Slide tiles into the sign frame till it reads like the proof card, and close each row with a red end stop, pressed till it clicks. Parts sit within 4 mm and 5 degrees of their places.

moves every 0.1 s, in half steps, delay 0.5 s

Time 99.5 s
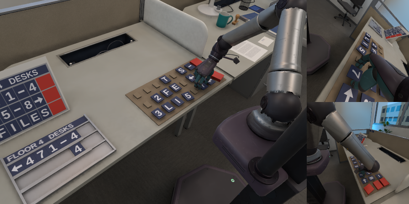C546 R584693472500600499425500434048t515515624i523578625m507578625r490540566l479539560e628573444

Rt500505500
Rt501520496i499491498m499491497r500500498l500500498
Rt503533490i499485496m499485494r500500497
Rt503531491m499485495l501500497
Rt502528492i499485497r500500497
R499496498t502525493i499487497m500487496r500500497l501501497
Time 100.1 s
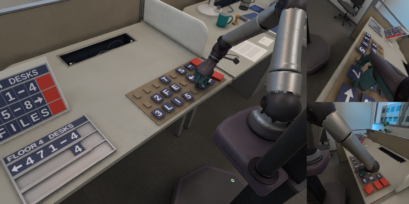C546 R584693472500600499425500434042t515518624i524574625m507574626r490540566l479539560e629574444

R499486498t502521495i499489498m500489497r500500497
R497474497t501517497i499491499m500491498r500500497l500500498
R482462485t501514498i499493499m500493499r500500497l500500498
R462456468t501512498i499494499m500494499l500500498
R434458448t501510498i499495499m500495499r500501498l500501498
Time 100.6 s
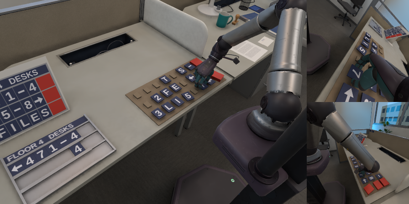C546 R584693472500600499425500434038t515520624i524573625m506573625r490540563l479539557e629574444

R413468434t500508499i499496499m500496499
R396480423500498500500t500507499l500501499e451472479
R389490419t500510498i500495499m500495498r499501499l500501499e446478484
R385496414t501513498i500494499m499494498e443484487
R385498414t501515497i500493499m499493498r499501499e442490490
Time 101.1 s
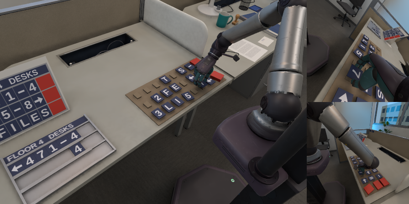C546 R581687469500600499425500434039t515519624i524573625m507574626r491540559l479540553e628570441

R387498414501500502500t501517497i499492499r500501499
R385498414m500492498
R387498414r500502499
R385498414t501516497m500493498
R387498414t501515497i499493498
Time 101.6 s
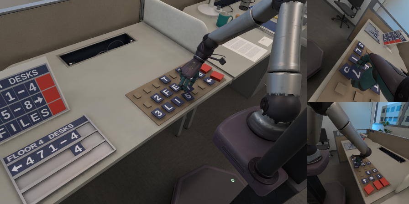C546 R558683453501600500425500433040t515519624i524573625m506573625r490541557l478541551e618564437

R385498414t501514498i499493499
R385498416t501513498m500494499e415508480
R385498416t501514498
R385498414
R387498414t501513498i500494499
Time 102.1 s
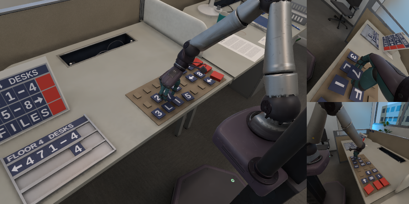C546 R534683435500600500425500433039t515519624i524573626m506574625r490543556l478541551e605563435

R387496415501498502500t501511498
R387496415t501510498i500495499m500495499
R387498415t501509499
R385498416t500508499i499496499m500496499
R387498415t500509498
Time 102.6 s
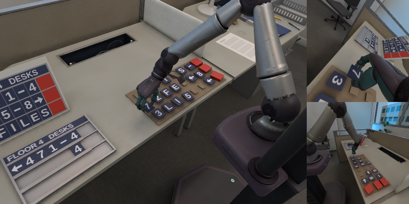C546 R509683417500600500425500433039t515519624i523573626m506574626r490543556l478541551e587565431

R387496415t501510498e414532432
R392498418t501512498i500495499m500495498
R398500422t501514498i500493499m499493498
R413506434t501516497i499492499m499492498
R430514448
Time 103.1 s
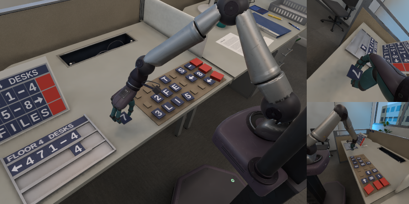C546 R484683400500600500426500433040t515519625i524573625m507574626r490543556l478541551e568570422

R452522463
R471528476t501515497m500493498
R487528487
R496522495t501513498i500493499
Rm500494499
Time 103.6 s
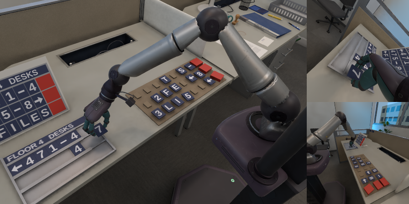C546 R462684383500600500426500433039t515519624i523573625m506574625r490543556l478541551e552578408

R502504499
Rt501512498i499494499
Rt500511498m500495498
Ri499495499
Rt500510498i500495499
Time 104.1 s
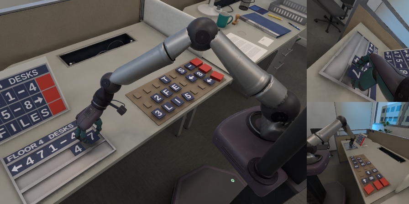C546 R457689379500600500426500433039t515519624i523573626m506574625r490543556l478541551e546584405

Rt501511498m500495499
Rt501513498i500494499m500494499
R504496499t501515498i499493499m500493499
Rt501515497m500493498
hold
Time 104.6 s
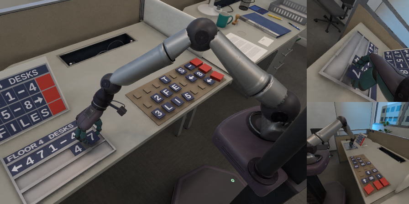C546 R457690380500600500426500433040t515519624i523573626m506574625r490543556l478541551e546585405

Rt501513498m500494498
Rt501511498i500494499
hold
hold
R506508498
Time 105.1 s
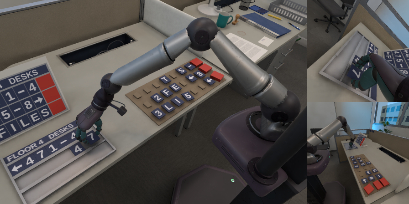C546 R457690379500600500426500433039t515519624i523574626m507574626r490543556l478541551e546585405

R509518497
R509524497
R506520498
R502512499
R499504503
hold
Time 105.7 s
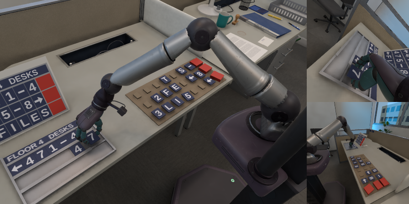C546 R457690379500600500426500433040t515519624i524573626m507574625r490543556l478541551e546585405

R499500504
hold
Rt501513498i499494499
hold
hold
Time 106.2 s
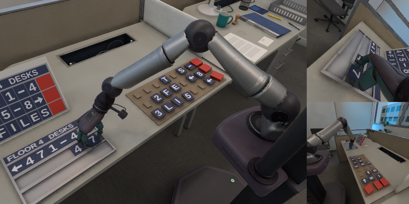C546 R458694379500600500426500433040t515519624i524573625m507574625r490543556l478541551e545587406

R502498499t500507499i500497499m500497499
Rt500499500i501500500m500499500
Rt500498500i500502500m500502500
Rt500496500i500504500m500504500
hold
hold
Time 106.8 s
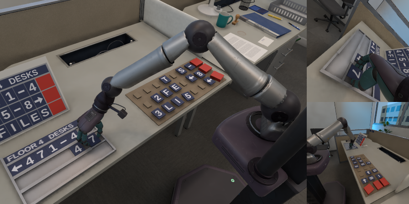C546 R457694380500600500426500433040t515519624i524574625m507574625r490543556l478541551e545587406

hold
Rt500497500
hold
R501498497
Rt500496500
hold
R504496499
Rt500497500
hold
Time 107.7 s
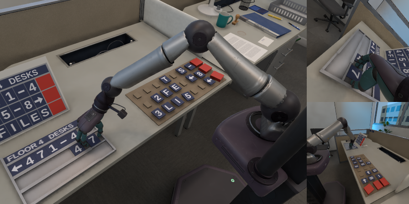C546 R457694380500600500426500433047t515516624i524578625m507578625r490543556l478541551e545587406

hold
R497498492496500506500
R489496485489500512500t500496500
R477494474486500515500t500498500i500501500
R465492463486500515500t500502500r500498502l500499502
R456496456t500504500
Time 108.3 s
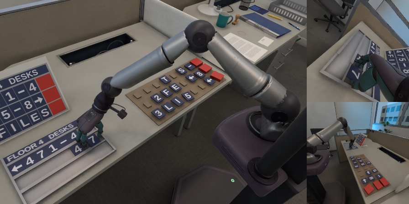C546 R457694379500600500426500433048t515515624i524578625m507578625r490543556l478541551e545587406

R453496453494500506500r500499502
R461498458r500500501l500500501
R471498470t500502500r500500501
R484498484r500500501
hold
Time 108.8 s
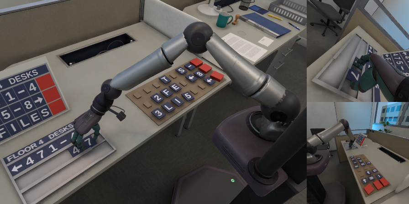C546 R452693375492599493427489433051t515512624i524579625m507578625r490542557l478541552e545591410

Rt500502500
hold
hold
hold
Rt500500501
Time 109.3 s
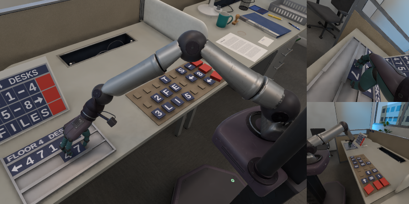C546 R445693368490599491427487433048t515515624i524579625m507578625r490541559l478541553e541596405

R504492501
R505482503
R515466512502500499500l501500501e515468499
R530448526t500499499r500500502l501499503e525448504
R551442546503500497500r500500503
R572448563503500497500r500500504l501498503
R585464577504500494500i500499500m499500500l500499503
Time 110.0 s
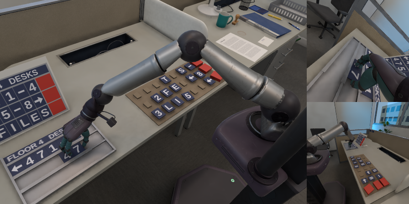C546 R445693368490599491427487433047t515516625i524579625m507578625r490541559l478541554e541596405

R594480585504500494500r500500502l500500502
R599490587504500494500r500500502l500500502
R602498590504500494500
R602498590504502494500r500499501
R602500590504502492500r500499501
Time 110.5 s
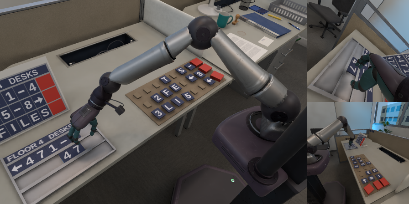C546 R454683376491599493427489433048t515515624i524579625m507578625r490541563l479539557e547585408

R600498591504502492500e564468533
R600498591506500492500
R600498591
R603498592504500494500
R603500592
